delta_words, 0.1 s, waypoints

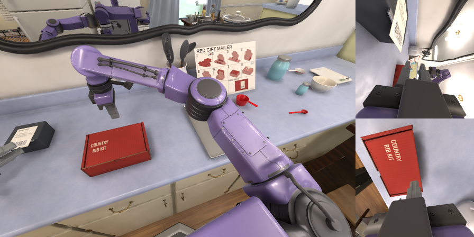R -247 380 381, 0 100 0, -31 0 95, 0. L -594 438 263, 56 4 83, 10 -100 -2, 26. Base. Camera 553, 0 72 69, 100 0 0

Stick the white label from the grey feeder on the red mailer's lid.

R right 0 tipaway 0 L left 21 down 25 tipnear 1 ccw 5 tipright 5
